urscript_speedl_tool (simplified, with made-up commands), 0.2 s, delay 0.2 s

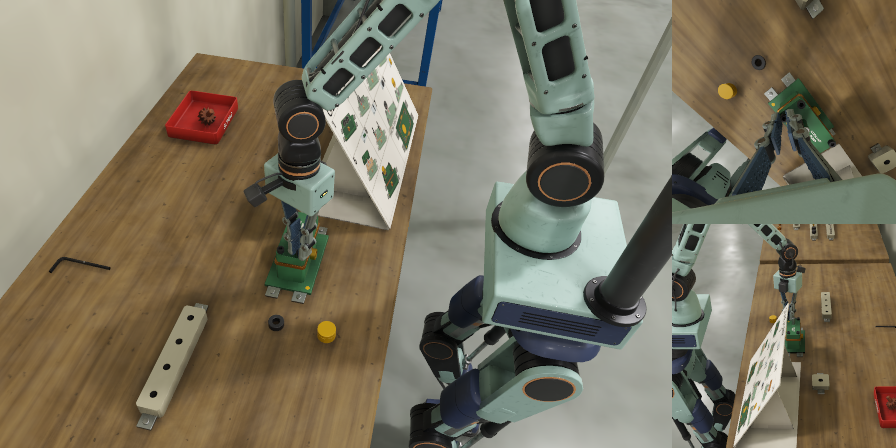R -39 718 632, -1 100 0, -81 -1 59, 10. Base. Camera 822, 3 72 69, 100 -3 0

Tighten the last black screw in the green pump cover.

speedl(in_tool([0.000, 0.000, 0.000, 0.02, -0.01, 1.98]), a=5)
rq_move(255)
set_base([0.000, 0.000, 0.00])
